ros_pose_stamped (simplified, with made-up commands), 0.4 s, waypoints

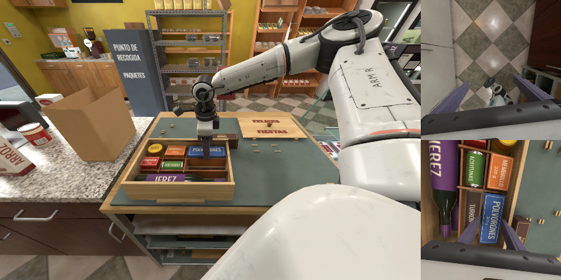R 472 -319 88, 9 -9 -99, 75 -65 12, 59. L 216 466 94, 0 0 -100, 87 -50 0, 128. Base. Head -40 38. Camera 136 -55 473, 60 -51 -62, -64 -77 0
right_pose: {position: {x: 0.4724, y: -0.3193, z: 0.0883}, orientation: {x: 0.909, y: 0.413, z: 0.021, w: 0.057}}
right_gripper: {position: 0.0594}
left_pose: {position: {x: 0.2163, y: 0.4659, z: 0.0935}, orientation: {x: 0.865, y: 0.501, z: -0.001, w: 0.001}}
left_gripper: {position: 0.1280}
base: {forward: 0.0000, left: 0.0000, turn_left: 0.000}
head: {pan: -0.697, tilt: 0.665}

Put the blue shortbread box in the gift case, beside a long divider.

right_pose: {position: {x: 0.4724, y: -0.3199, z: 0.0928}, orientation: {x: 0.902, y: 0.412, z: 0.052, w: 0.123}}
right_gripper: {position: 0.0604}
left_pose: {position: {x: 0.2165, y: 0.4658, z: 0.0937}, orientation: {x: 0.865, y: 0.501, z: -0.001, w: 0.001}}
base: {forward: 0.0001, left: 0.0000, turn_left: 0.000}
